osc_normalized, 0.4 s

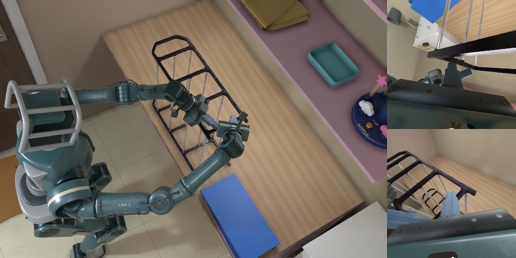R 678 -142 429, 43 73 -53, 87 -50 0, 0. L 604 -147 430, 61 -57 -55, 69 72 1, 0. Base. Camera 153 -779 1728, 25 43 -87, 93 -36 8

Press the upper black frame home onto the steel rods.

[0.007, 0.000, -0.019, 0.000, 0.000, 0.000, 0.99, 0.007, -0.004, -0.026, 0.000, 0.000, 0.000, 1.00, 0.000, 0.000, 0.000]
